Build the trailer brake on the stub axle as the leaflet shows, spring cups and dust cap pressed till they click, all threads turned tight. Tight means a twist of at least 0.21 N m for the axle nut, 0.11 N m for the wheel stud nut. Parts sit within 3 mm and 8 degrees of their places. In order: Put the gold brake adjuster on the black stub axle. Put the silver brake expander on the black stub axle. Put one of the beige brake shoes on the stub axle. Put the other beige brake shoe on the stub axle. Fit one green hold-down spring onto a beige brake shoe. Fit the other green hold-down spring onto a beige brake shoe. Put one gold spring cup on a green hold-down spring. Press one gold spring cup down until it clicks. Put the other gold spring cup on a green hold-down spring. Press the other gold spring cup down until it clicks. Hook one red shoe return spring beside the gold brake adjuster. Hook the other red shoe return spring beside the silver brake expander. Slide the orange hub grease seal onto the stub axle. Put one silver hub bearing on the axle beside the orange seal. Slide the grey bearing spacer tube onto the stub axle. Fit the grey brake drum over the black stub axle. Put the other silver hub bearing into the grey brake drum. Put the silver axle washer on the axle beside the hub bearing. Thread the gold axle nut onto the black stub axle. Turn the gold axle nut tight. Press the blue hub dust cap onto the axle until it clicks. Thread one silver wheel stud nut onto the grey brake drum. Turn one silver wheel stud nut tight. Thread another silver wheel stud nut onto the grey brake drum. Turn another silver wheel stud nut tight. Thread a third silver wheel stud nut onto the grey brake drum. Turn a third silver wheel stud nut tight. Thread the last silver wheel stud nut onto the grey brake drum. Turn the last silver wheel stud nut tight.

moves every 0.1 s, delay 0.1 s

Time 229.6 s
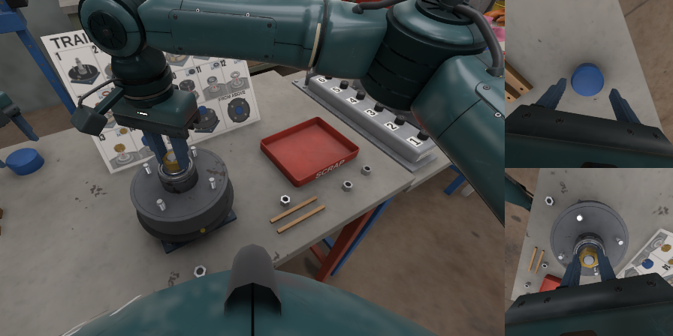C548 R467579322500600501408500540029e540528310 L361604354500600500526500597080e379537282

R500500500500554499500e498495499
R500500500500554498500
R500500500500555498500e498493498
R500500500500555499500
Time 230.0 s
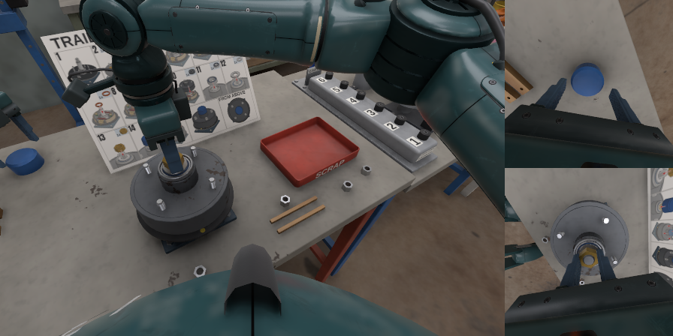C548 R467579322500600500478500598029e540526310 L361604354500600500526500597080e379537282

R500500500500554499500
R500500500500554499500e499493498
R499500500500554499500
R499500500500555499500
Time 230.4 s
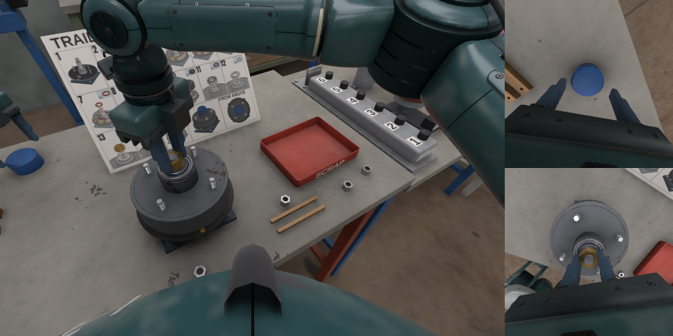C548 R467579322500600500558500582029e540523309 L361604354500600500526500597080e379537282

R499500500500554499500e499493498
R499500500500554499500
R499500500500555499500
R499500500500555499500e499491497
